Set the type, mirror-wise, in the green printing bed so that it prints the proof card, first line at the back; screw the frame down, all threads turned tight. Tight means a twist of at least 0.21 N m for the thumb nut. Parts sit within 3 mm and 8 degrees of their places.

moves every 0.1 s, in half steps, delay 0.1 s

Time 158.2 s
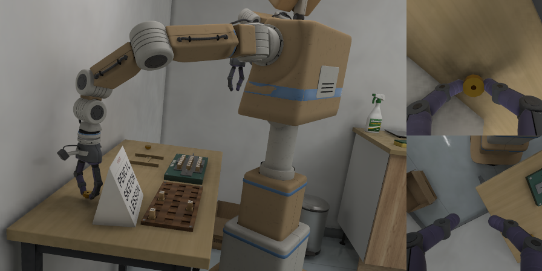C513 R539533645500600500440500420036t500473646i500526647e586457669 L428599478500600500421500561020t500518645i500481646e470495461

L503368501t500472485i500540476
L505366504500498500500t500472485i500543474
L513386513499492498500t500470484i500544472e508464493
L520404525499484498500e503458501
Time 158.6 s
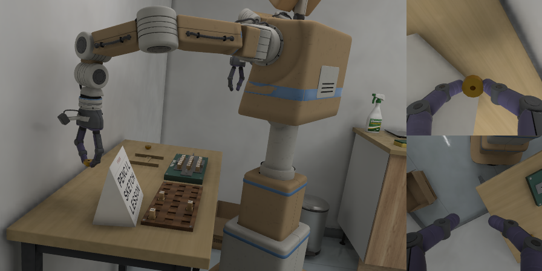C513 R539533645500600500440500420036t500473646i500526647e586457669 L428574479499600501420499560019t500517645i500481646e474487455

L530426538499474498500e500454507
L552450567499452498500t500471484e498462508
L574476593499432498500e491474517
L584492608499422498500
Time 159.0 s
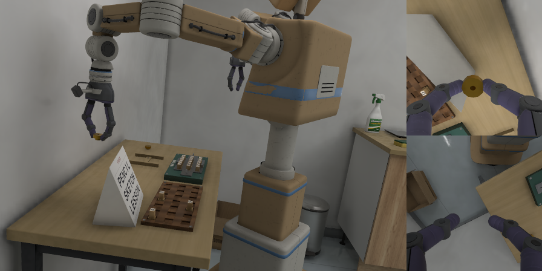C513 R539534645500600500440500420036t500473646i500526647e586457669 L435561489499600500408499538019t500517645i500481646e474480455

L588496615501418497500
L587498613502420496500
L588498615502418496500e465474577
L588498615501418497500e464462596
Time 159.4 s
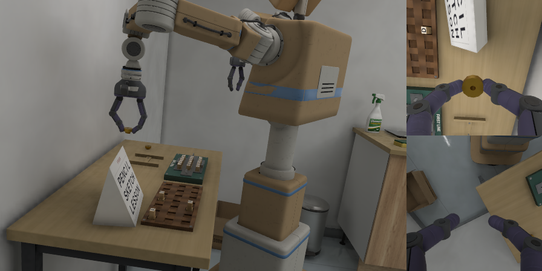C513 R539533645500600500440500420036t500473646i500526647e586457668 L452561512499600499402499482019t500517645i500481646e468476467

L586496612502420499500e470464609
L587498613502420499500
L587498613503420498500
L588500615502420496500
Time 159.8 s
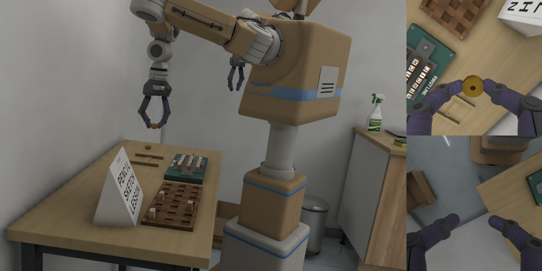C513 R539533645500600500440500420036t500473646i500526647e586457668 L469561535499600499427498432019t500517645i500481646e463469490

L587498613501420497500e504492638
L589498617502418499500e516496642
L588498615502418499500e528504635
L587498613502418499500e541508630
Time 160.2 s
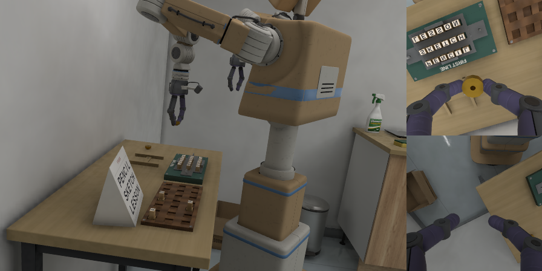C513 R539533645500600500440500420036t500473646i500526647e586456668 L485561558499600499475499403019t500517645i500481646e466468519

L586498612502418499500e553508622
L588502611503418501500e566502617
L580514601503424501500e567514604
L557552575503444501500e550548580
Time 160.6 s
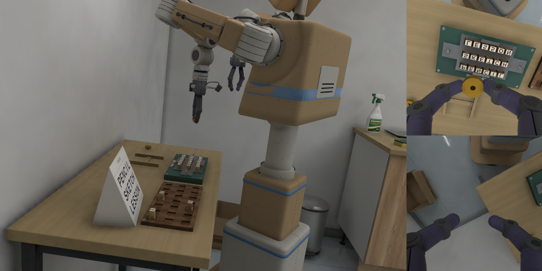C513 R539534645500600500440500420036t500473646i500526647e586456668 L503561581500600499531499405019t500517645i500481646e478470543

L536594548503462501500e530586557
L513614518e515592533
L503612501e507584519
L499590494
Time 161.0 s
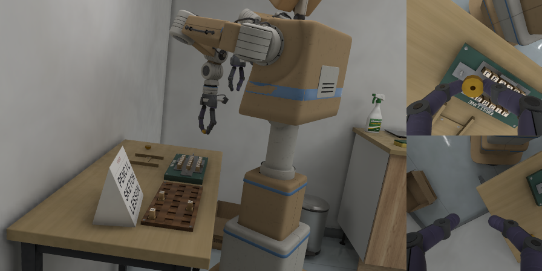C513 R539534645500600500440500420036t500473646i500526647e586456668 L509580590500600499552499415019t500517645i500481646e484486552

L499564494502500499500
L498530497
hold
L500498496503500501500
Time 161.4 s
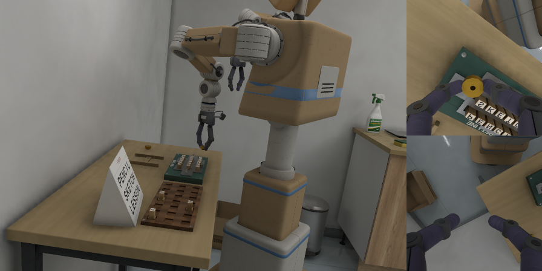C513 R539534645500600500440500420036t500473646i500526647e586456669 L509592590500600499552499415019t500517645i500481646e484493553

L500496496
hold
hold
hold
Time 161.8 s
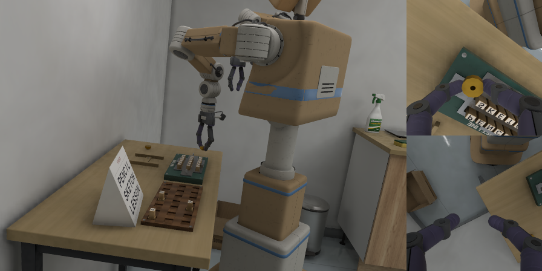C513 R539534645500600500440500420036t500473646i500526647e586457668 L509592590500600500552500415019t500517645i500481646e484493552

L500498496
L499498494
L499498494
hold
Lt500472485i500544471
hold
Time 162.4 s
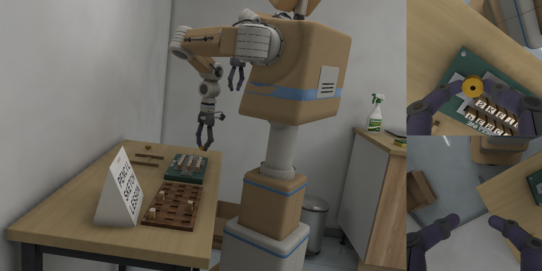C513 R539534645500600500440500420036t500473646i500526647e586457668 L509592590500600500552500415019t500517645i500481646e484493552

B500500502
B501500510
B502499522
Lt500471484i500545470 B503498535
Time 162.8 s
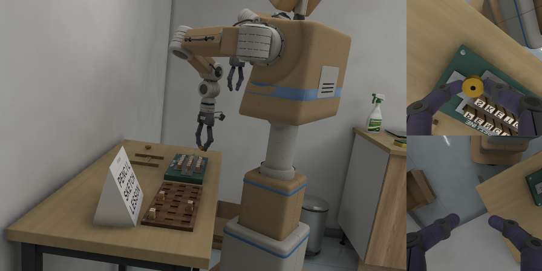C513 R536534644500600500442500418036t500473646i500526647e582457669 L508592588500600500554500416019t500517645i500481646e483493550

B503498547
B504498557
B505498566
B506498574
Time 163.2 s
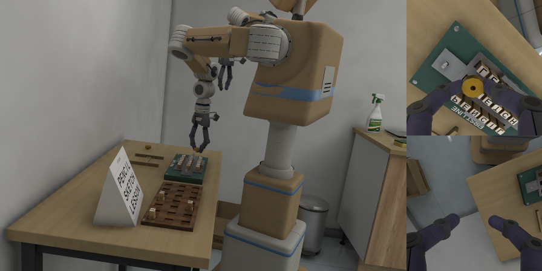C513 R521534638500600500456500410036t500473646i500526647e563457670 L502592578500600500567500426019t500517645i500481646e484493536

B506498577
B506497581
B506497582
B506497580
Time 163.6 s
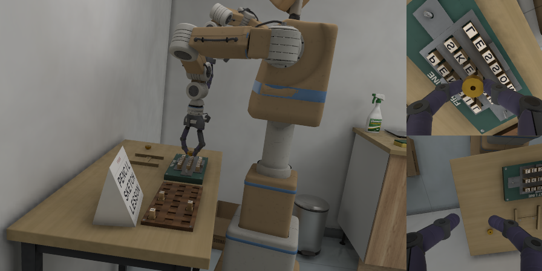C513 R502534625500600500477500403036t500473646i500526647e535457665 L496592562500600500582500443019t500517645i500481646e488493518

B506498577
B506498569
B505498562
B504498552
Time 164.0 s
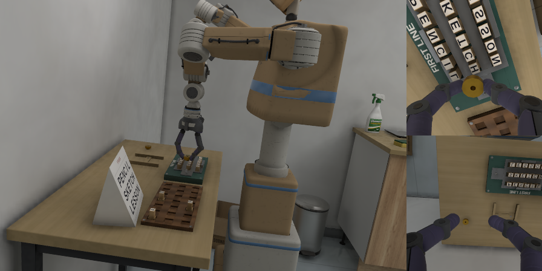C513 R487534610500600500497500400036t500473646i500526647e512456656 L494592547500600500592500460019t500517645i500481646e495493502

B503498542
B502499528
B501499516
hold
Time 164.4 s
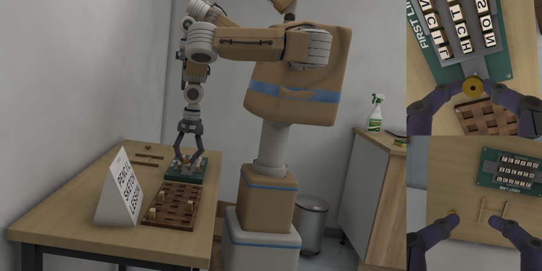C513 R482534603500600500507500400036t500473646i500526647e502456651 L495592541500600500595500469019t500517645i500481646e500493496

hold
hold
hold
hold
R493516504500488500500e499502498
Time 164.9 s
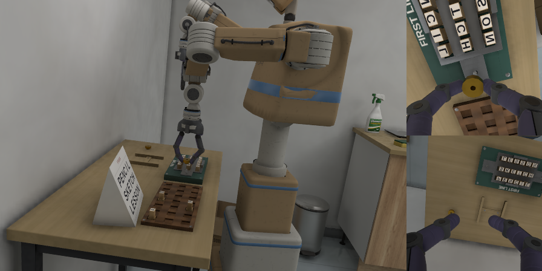C513 R481534603500600500507500400036t500473646i500526647e502457651 L495592541500600500595500469019t500517645i500481646e500493496

R481536511500474500500e497504499
R466560521500456500500e492516498
R455576527500446500500e483532499
R449592531499436503500e478548499
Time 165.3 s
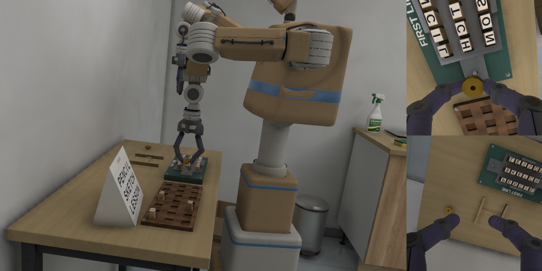C513 R476543606501600500528500404036t500473646i500526647e500460651 L495592541500600500595500469019t500517645i500481646e500493496

R443598534499430503500e476554496
R443602537499428503500
R442600535499428503500
R442602535499428503500
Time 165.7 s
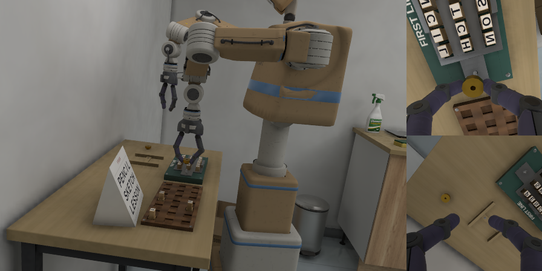C513 R464563613501600499570499428036t500473646i500526647e496471649 L495592541500600500595500469019t500517645i500481646e500493496

R442600532501428502500e477580477
R447592532502434503500e481588472
R455582527499444503500e489580469
R467562520499458503500e492564472
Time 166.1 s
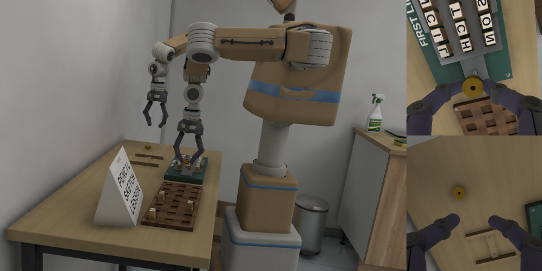C513 R452584621501600500595499469036t500473646i500526647e492487644 L495592541500600500595500469019t500517645i500481646e500493496

R481542511499472503500
R493520504501486502500
hold
Lt500471485i500545469
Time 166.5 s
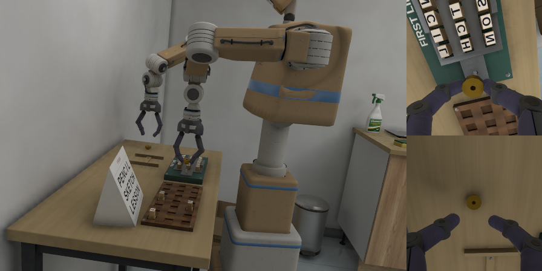C513 R448592623501600500599499486036t500473646i500526647e491492641 L495592541500600500595500469019t500517645i500481646e500493496

hold
hold
hold
R504496495
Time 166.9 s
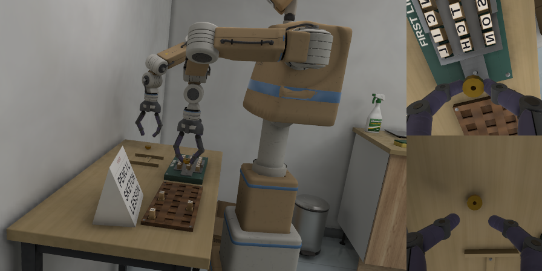C513 R448592623500600500599500486036t500473646i500526647e491492641 L495592541500600500595500469019t500517645i500482645e500493496

hold
hold
R503496498
hold
hold
